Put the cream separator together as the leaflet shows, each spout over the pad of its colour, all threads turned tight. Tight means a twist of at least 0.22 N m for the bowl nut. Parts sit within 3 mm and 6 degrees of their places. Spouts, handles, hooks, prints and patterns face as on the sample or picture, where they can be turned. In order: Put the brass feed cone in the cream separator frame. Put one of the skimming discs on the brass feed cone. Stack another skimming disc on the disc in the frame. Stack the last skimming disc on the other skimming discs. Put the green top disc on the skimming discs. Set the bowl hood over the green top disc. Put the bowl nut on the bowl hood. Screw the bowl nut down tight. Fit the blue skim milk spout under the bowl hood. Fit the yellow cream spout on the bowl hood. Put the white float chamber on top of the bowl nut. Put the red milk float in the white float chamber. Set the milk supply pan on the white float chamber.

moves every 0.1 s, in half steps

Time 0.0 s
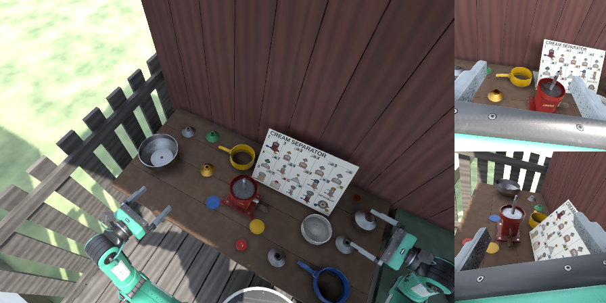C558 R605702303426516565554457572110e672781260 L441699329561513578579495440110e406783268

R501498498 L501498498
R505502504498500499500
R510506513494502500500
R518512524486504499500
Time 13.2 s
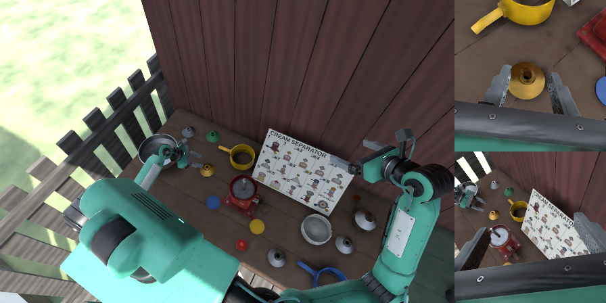C558 R588655346465557574590500543110e607702257 L466778409573567513517500402049e383757321

hold
L498498499
hold
hold
L507514499500500500497
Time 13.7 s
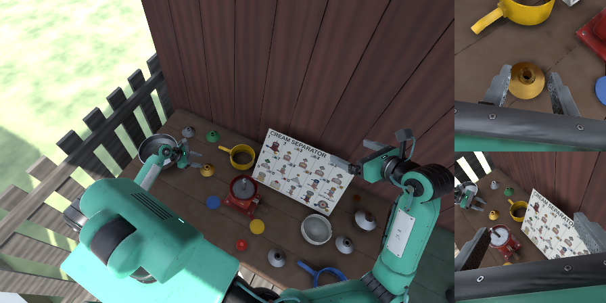C558 R588655346465557574590500543110e607702257 L466778408573567513517500402049e383757321

L515530500500500500494
L520542499
L521546502
L519544501e526506500
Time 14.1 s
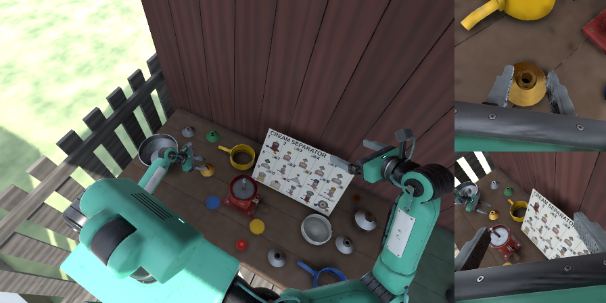C558 R588655346465557574590500543110e607702257 L471788409573567513517500401043e386758320

L516538502
L512532503
L508524501500500500497
L503512499500500500497
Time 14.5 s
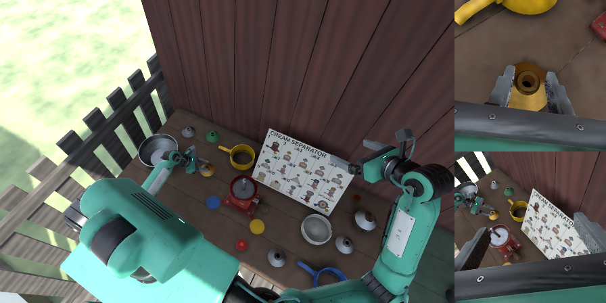C558 R588655346465557574590500543110e607702257 L474794409573567513517500401040e389759320

hold
hold
L498498499500500500460
hold
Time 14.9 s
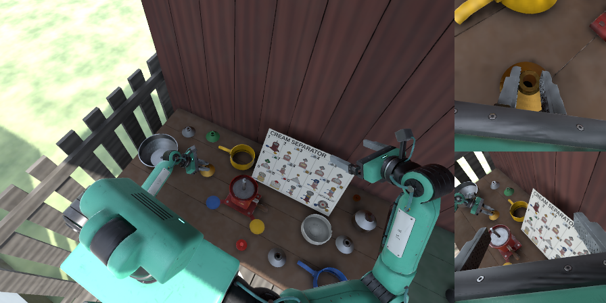C558 R588655346465557574590500543110e607702257 L474794409573567513517500401026e389759320

hold
hold
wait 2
R494512493 L499482497
R491530486500500500494 L500464496
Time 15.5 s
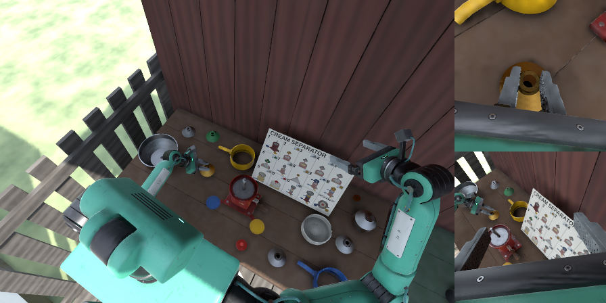C558 R588655346465557574590500543110e607703256 L474794409573567513517500401026e389759320

R484552474500502500500 L500440494500504500500e496496511
R479572466500502500495 L503420493501510498500e495494524
R476588463500502500500 L506404491501514498500e493492534
R475594460500502500495 L508398490500514500500e495490541
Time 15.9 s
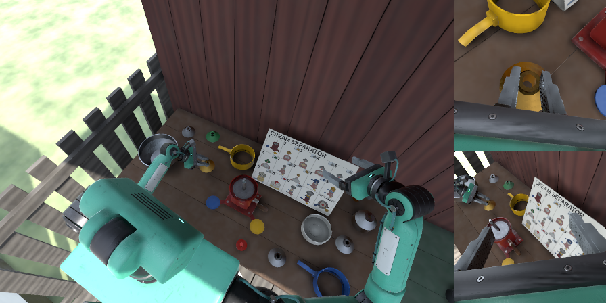C558 R584671339466557574591500542099e602714244 L475777408574567508511500401026e387757324

R475596460500502500500e450570426 L509396488500512500500e499488547
R475596460500502500495e443568428 L509394488500514500500e502488550
R473598459e436564427 L510396487501516498500e506486554
R473598459498502499495e430560427 L513396484501516498500e512484556
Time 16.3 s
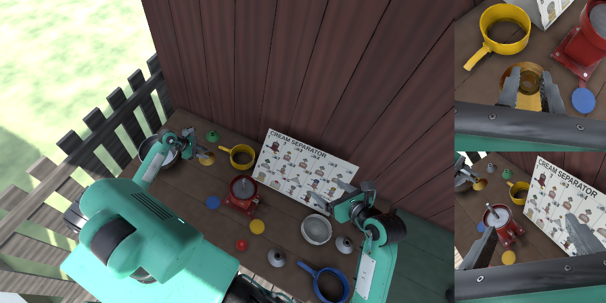C558 R578693330466557575591500541089e589729227 L477755405574567501501500400026e387755335

R475596460e423554428 L522400477500516500500e520482558
R475596460500502500495e417548428 L529404471500518500500e528482559
R475598460500504500500e412544428 L540416460500520500500
R474598457498502499495e409536431 L553428448499520497500
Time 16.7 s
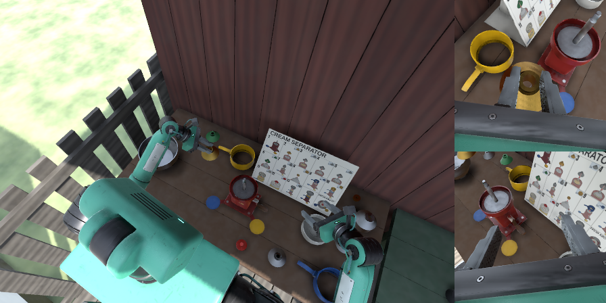C558 R573714322468557576592500539079e571741210 L483734399573567491487500401026e393751347

R474596457498502499500 L565446440499520497500
R473596459500502500495 L570466433500520500500
R473598459500502500500 L573484430500516500500e557504503
R473596459498502499495 L576496429501514498500e560510489
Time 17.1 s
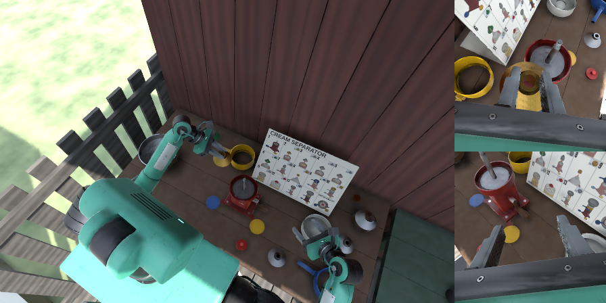C558 R568736313469557576593499538069e549745196 L499727385571567480473500404026e405750351

R473596459 L576502429501514498500e555508487
R473596459500502500495 L572506432500514500500e550504488
R473596459 L562508441498512499500e546504488
R472596461500502500495 L550510451498512499500e535504488
